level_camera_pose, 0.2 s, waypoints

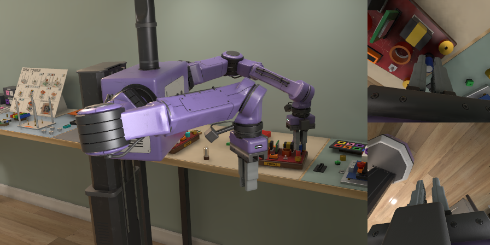R 132 416 894, 0 100 0, 35 0 -94, 16. L 413 538 1459, 0 100 0, 99 0 12, 14. Base. Camera 600, -1 28 96, 100 5 0
R533604473500600500535500406016 L603635615500600500599500512014 B500500500

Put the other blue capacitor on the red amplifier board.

L603636615500600500599500512000
